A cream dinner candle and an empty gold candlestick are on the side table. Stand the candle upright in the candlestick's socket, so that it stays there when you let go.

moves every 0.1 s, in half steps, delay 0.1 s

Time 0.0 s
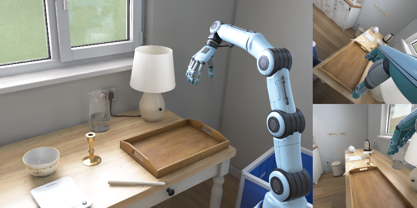C524 R567634645500600500430500429114t518487647i525624648m505625649r485625645l467623622e624587569

hold
R496500495t500503501i500496501m500496500r500496500l500497501
R489500487t500507501i500493501m500493500r500493500l500495503
R474500469500504500500t500510501i500491500m500490500r500490500l500493504
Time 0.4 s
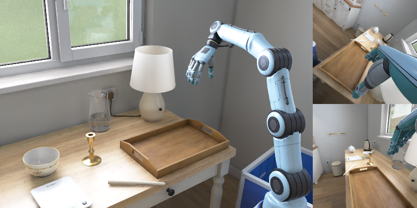C524 R567634645500600500430500429114t518488647i525623649m505624649r485624645l467622623e624587569

R456500447500508500500t500511500i500490500m500489500r500490500
R438502424500516500500t500510500i500490500m500489500r500490500l501494503
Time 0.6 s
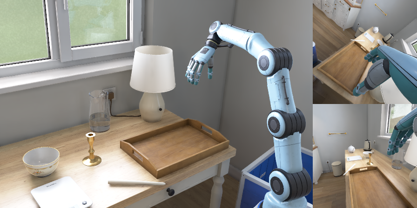C524 R565634643500600500429500429105t518494648i525616650m505618649r485618645l466618625e624587567

R425504407500528500500t500510500i500490500m500489500r500490500l500494502
R415508396500538500500t500511500i500490500m500490500r500489500l500493503
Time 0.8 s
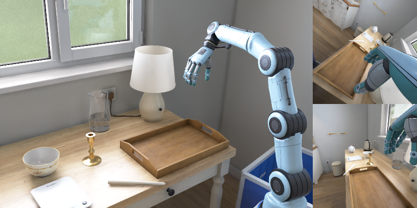C524 R561634638500600500427500432091t518501648i525610649m505610649r485611645l467614627e624585563

R411510391500544500500t500511500i500490500m500490500r500489500l500491502
R409514390499546503500t500510500i500489500m500489500r500489500l500490501
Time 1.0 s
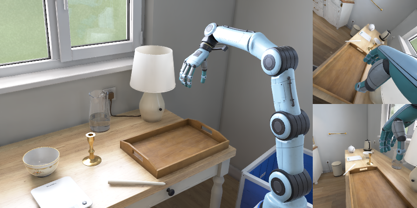C524 R554635630501600500421501439078t518507648i525603649m505603649r485604645l467609629e625582555

R409516390499548503500t500509500i500495500m500495500r500495500l500490500
R411520389499550503500t500502500i500496500m500495500r500495500l500496500
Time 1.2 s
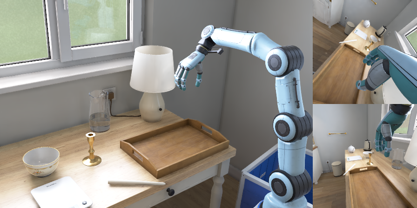C524 R547636621501600500413501450065t518514648i525596649m505597649r485597645l467602630e626580547

R411522389501550502500t500502500i500497500m500496500r500496500l500495500
R411524389501550502500t500499500i500499500m500499500
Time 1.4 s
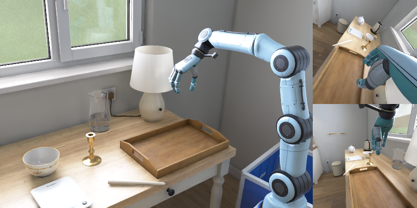C524 R539638612501600499407501462058t518518648i525594649m505594649r485595645l467597630e628578540

R411526391499550503500t500510498i500494499m500498499
R412530393499550503500t500501500i500499500m500499500
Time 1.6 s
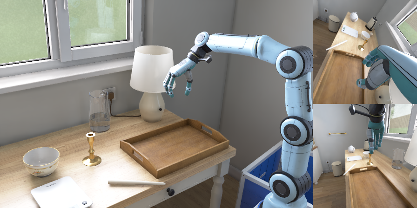C524 R532639603502600499403501476056t518518648i525592649m505592649r485592645l467595630e631577534

R414530394499550504500t500503500i500498500
R416534398501550504500t500498500i500502500
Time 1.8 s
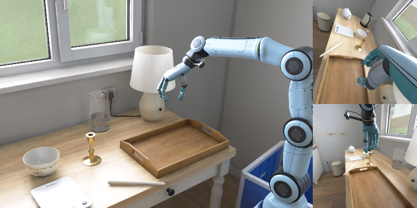C524 R525642594502600498401502490049t518523647i525589649m505591649r485591645l467594630e633577529

R416536400501550504500t500499500i500501500
R419540401501550502500t500499500
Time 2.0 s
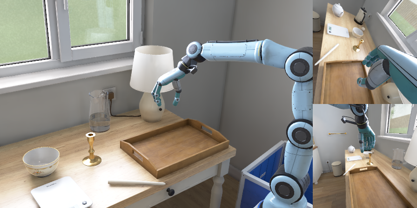C524 R519644588501600498400501500051t518522648i525590649m505591649r485591645l467594630e634576526

R420540403499548504500
R423542406499548504500
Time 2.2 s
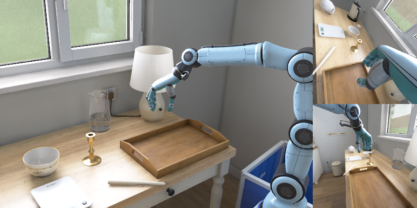C524 R513647580501600499401501514052t518521648i525591649m505591649r485591645l467594630e635576524

R424542410499548504500
R427546413499550503500
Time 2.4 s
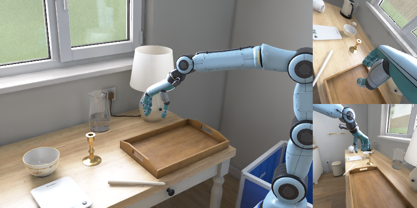C524 R505651571500600498405501531053t518521648i525591649m505591649r485591645l467594630e633577523

R431548416499550503500
R434550419501550502500
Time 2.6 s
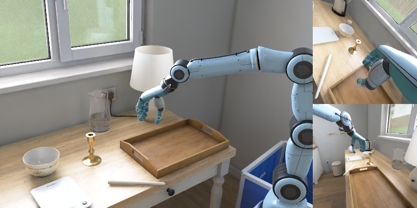C524 R499655564500600498410501544053t518521648i525591649m505591649r485591645l467594630e630577523

R438550424501550502500
R440552430501550502500
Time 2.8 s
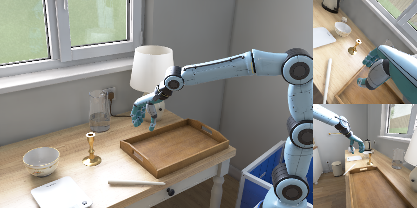C524 R493659557500600498417501556053t518521648i525591649m505591649r485591645l467594630e625578523

R443556433499550503500
R447556438499550503500
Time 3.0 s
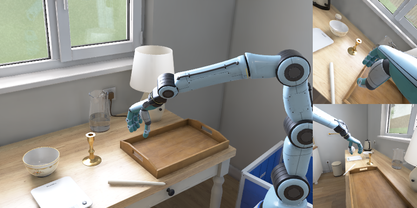C524 R488663551499600498426500567053t518521648i525591649m505591649r485591645l467594630e619579522

R452558441499550503500
R456560446501550502500
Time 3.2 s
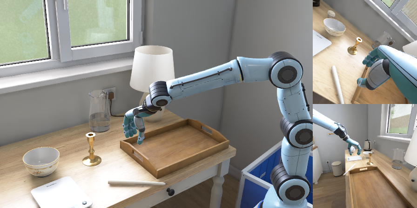C524 R484668546498600498436500577053t518521648i525591649m505591649r485591645l467594630e612581521

R459560449501550502500
R463560456501550502500
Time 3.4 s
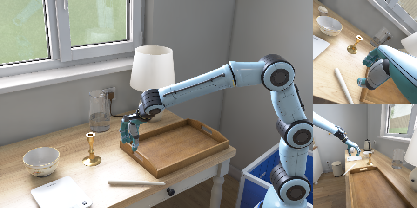C524 R480673541497600498448500585053t518521648i525591649m505591649r485591645l467594630e605583519

R467562461500548500500
R472562468500546500500
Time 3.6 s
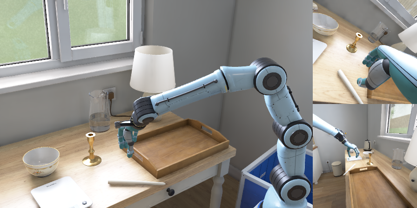C524 R478676538497600499457500590053t518521648i525591649m505591649r485591645l467594630e598586517

R475564471500544500500
R481564477500536500500
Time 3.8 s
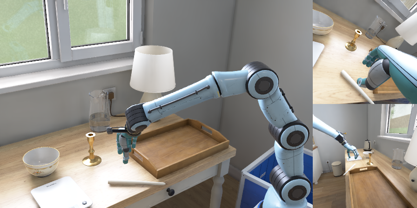C524 R474683534497600500473500596053t518521648i525591649m505591649r485591645l467594630e591589515

R487566481500524500500
R492558488
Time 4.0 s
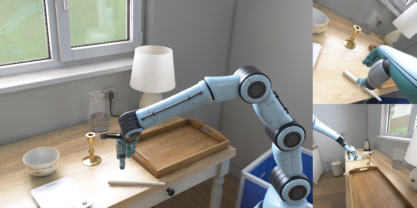C524 R472688532497600500485499599053t518521648i525591649m505591649r485591645l467594630e585593513

R494544494
R497528497498502501500
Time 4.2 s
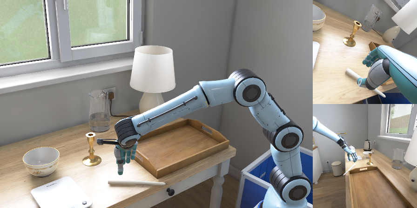C524 R472692531497600500489499599053t518521648i525591649m505591649r485591645l467594630e581595512

hold
hold
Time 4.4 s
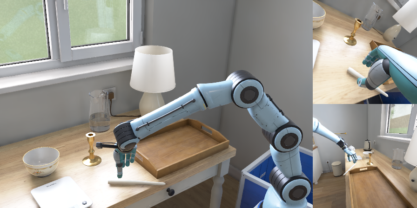C524 R471696531497600500490500600053t518521648i525591649m505591649r485591645l467594630e580596512

hold
hold
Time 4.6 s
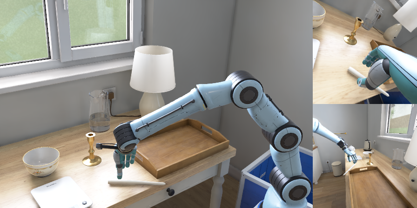C524 R471697531496600500490500600053t518521648i525591649m505591649r485591645l467594630e580596512

R503508503t500502500i500498500m500498500r500498500l500498500
R506520504502500499500t500505500i500495500m500495500r500495500l500495500
R506540504i500495500m500495500r500495500l500495500
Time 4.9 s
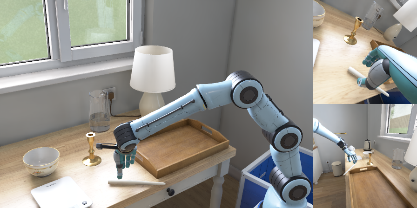C524 R471697531496600500490500600051t518522648i525590649m505590649r485590645l467593630e580596512

R505554502t500504500i500495500m500495500r500495500l500495500
R503558503t500503500i500495500m500496500r500496500l500495500
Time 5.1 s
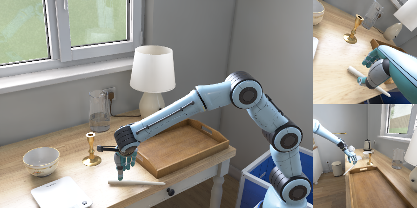C524 R472701531497600500490499600043t518525648i525586649m505586649r485586645l467589630e579597512

R503552501t500503500m500497500r500497500
R501538502i500499500m500499500
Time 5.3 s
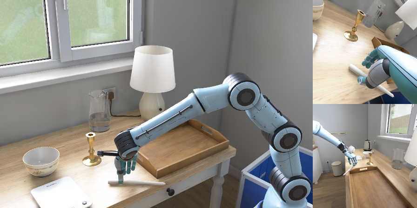C524 R472706531497600500490499600039t518527648i525583649m505583649r485584645l467586630e578598512

R500526500t501511498i500494499m500497499
Rt500501500i500499500m500499500
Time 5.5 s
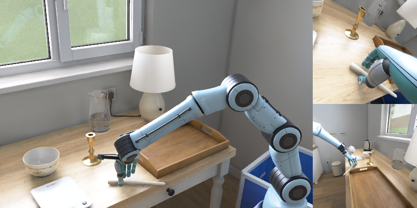C524 R472709531497600500490499600037t518528648i525582649m505583649r485583645l467585630e576599512

R500508500t500505499i500497499m500498499
Rt499496501i500503500m500501500
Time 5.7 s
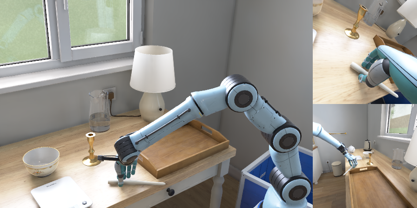C524 R472710531497600500490499600030t518532647i525580649m505581649r485583645l467585630e576600512

hold
Rm500501501
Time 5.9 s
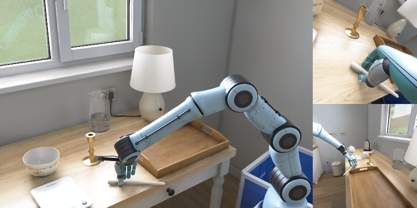C524 R472710531497600500490499600032t518532647i525580649m505581648r485583645l467585630e576600512

hold
R500502500t500503500i500498500m500497500r500496500l500496500
R500508500t500505500i500497500m500495500r500495500l500495500
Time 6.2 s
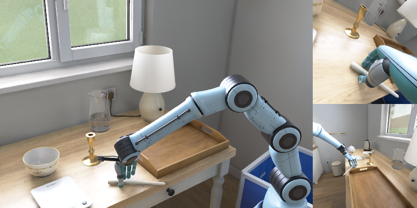C524 R472710531497600500490499600035t518530648i525582649m505582649r485583645l467585630e576600512

R499510498m500495500r500495500l500495500
Rt500504500i500497500m500495500r500495500l501495500
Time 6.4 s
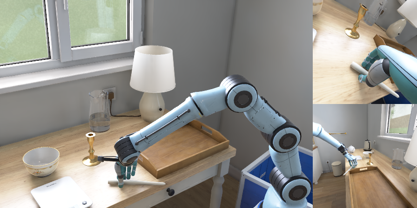C524 R472711531497600500490499600028t518533648i525580649m505578649r485579645l467581630e575600512

Rt500504500i500497500m500495500r500495500l501495500
Ri500497500m500495500r500495500l500495500
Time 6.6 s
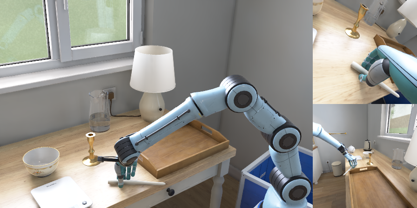C524 R472711531496600500490499600025t517534648i525578649m505575649r485576645l467578630e575600512

Rt500505500i500497500m500495500r500495500l500495500
Rt501505500i500497501m500495500r500495500l500495500
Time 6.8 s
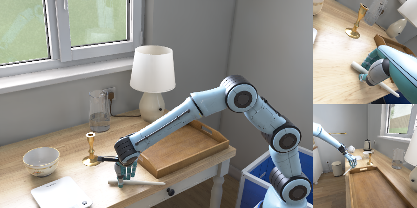C524 R472711531496600500490500600022t517535648i525576649m505572649r485573645l467575630e575600512

R501500502t501506500i500497501m500495500r500495500l500495500
R501488502t501501499i500496500m500500499r500495500l500495500
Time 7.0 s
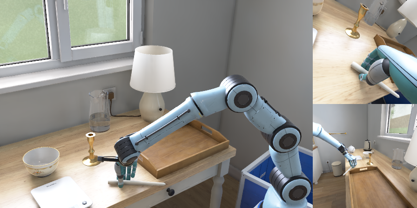C524 R472710531496600500490500600019t517536649i525575649m505570650r485570645l467571630e575600511

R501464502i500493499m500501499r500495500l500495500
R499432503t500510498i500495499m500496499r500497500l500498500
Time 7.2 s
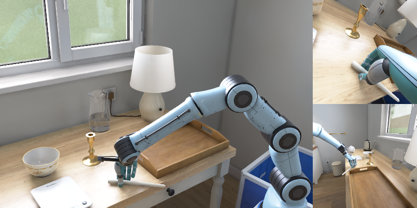C524 R472710531497600500490500600018t518536649i525573650m505571649r485567645l467568630e575600512

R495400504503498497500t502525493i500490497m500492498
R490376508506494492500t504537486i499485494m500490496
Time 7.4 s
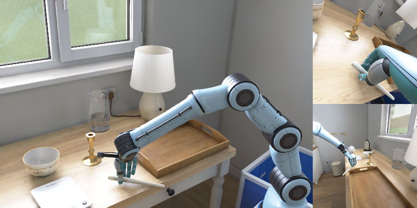C524 R472704532497600500490499600016t518536648i525572650m505569649r485565645l467567630e577599512

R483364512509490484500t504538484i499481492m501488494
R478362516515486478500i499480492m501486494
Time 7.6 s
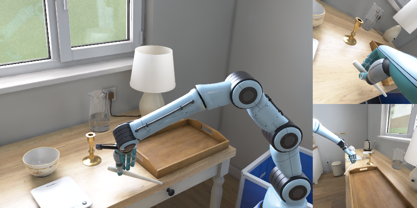C524 R471694532499600502489498599013t518540648i525573650m504570650r485565645l467567630e579597512

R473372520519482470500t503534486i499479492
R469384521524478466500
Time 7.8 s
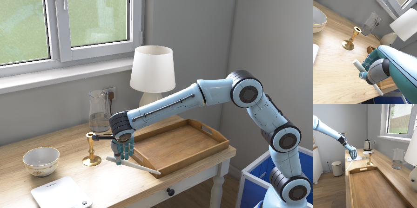C524 R470685533503600505486496599013t519541648i525573650m505570650r485565645l467567630e580596512

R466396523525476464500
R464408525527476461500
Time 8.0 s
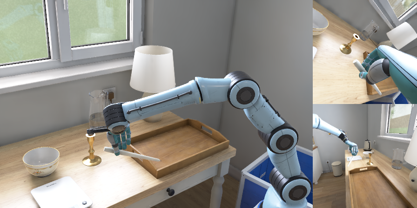C524 R467673536514598513477490597012t519541648i526573650m505569650r485565645l467567630e577597512

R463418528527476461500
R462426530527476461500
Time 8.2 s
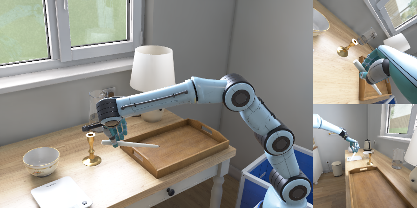C524 R465665538523595522469486594012t519541648i526573650m505569650r485565645l467567630e573599511

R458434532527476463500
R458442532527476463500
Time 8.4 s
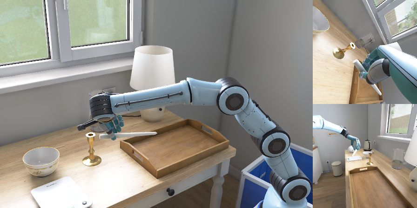C524 R462659541532590530462483591012t519541648i526573650m505569650r485565645l467567630e568602510

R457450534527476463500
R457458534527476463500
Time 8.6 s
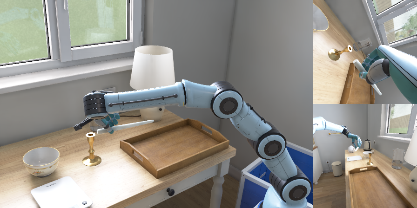C524 R459654544538584539454481587012t519541648i526573650m505569650r485565645l467567630e564606510

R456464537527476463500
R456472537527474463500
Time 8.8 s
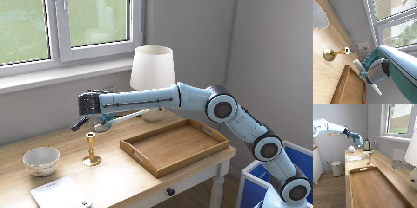C524 R456650548544576547446480582012t519541648i526573650m505569650r485565645l467567630e559609509

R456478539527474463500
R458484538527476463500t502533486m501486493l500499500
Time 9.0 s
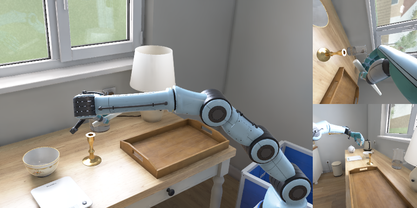C524 R452647551548568556438481576012t519541648i526573650m505569650r485565645l467567630e555613509

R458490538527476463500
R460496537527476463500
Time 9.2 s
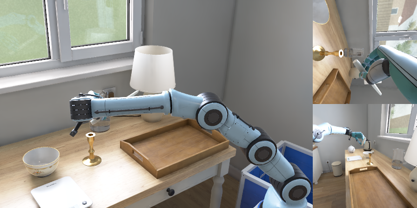C524 R450646554550561562433482572012t519541648i526573650m505569650r485565645l467567630e552616509

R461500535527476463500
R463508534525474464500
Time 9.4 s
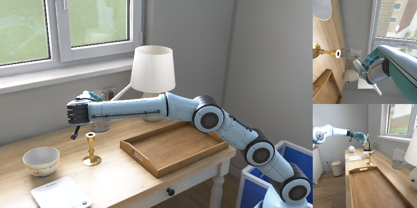C524 R447645557552550569427484566012t519541648i526573650m505569650r485565645l467566630e550619509

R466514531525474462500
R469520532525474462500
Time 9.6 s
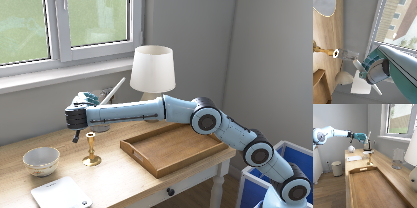C524 R443645561551537578419489558012t519541648i526573650m505569650r485565645l467566630e548621510

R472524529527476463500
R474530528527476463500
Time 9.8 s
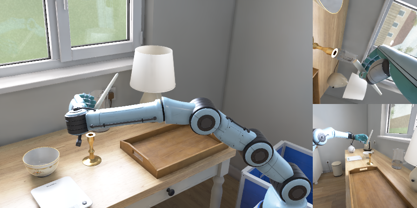C524 R440646564549526583415494552012t519541648i526573650m505569650r485565645l467566630e547622510

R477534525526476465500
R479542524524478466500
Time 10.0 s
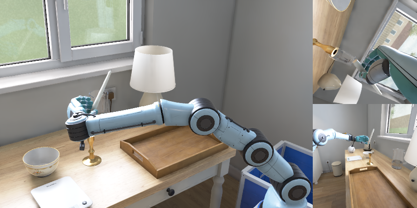C524 R438648566545514588411499546012t519541648i526573650m505569650r485565645l467566630e547623511

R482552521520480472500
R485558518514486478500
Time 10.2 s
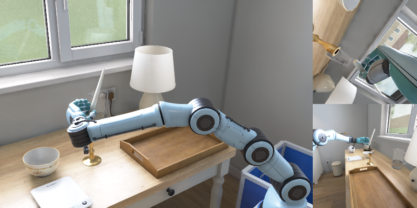C524 R436651568540504591409505540012t519541648i526573650m505569650r485565645l467566630e547623512

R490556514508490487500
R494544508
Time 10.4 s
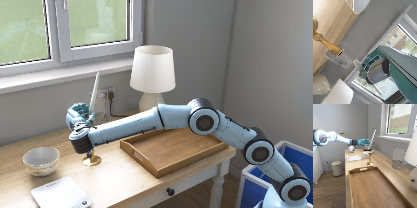C524 R434655570537498593407509537012t519541648i526573650m505569650r485565645l467566630e547624512

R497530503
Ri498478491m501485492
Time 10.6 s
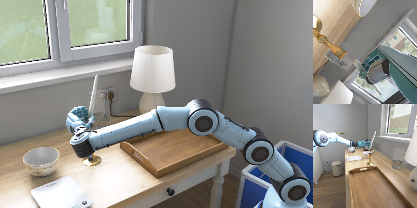C524 R434659571536496593407510536012t519541648i526573650m505569650r485565645l467566630e546625513

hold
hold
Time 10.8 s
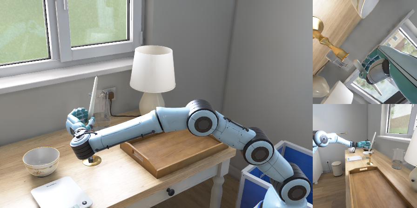C524 R434660571535496594407510535012t519541648i525573650m505569649r485565645l467566630e546625513

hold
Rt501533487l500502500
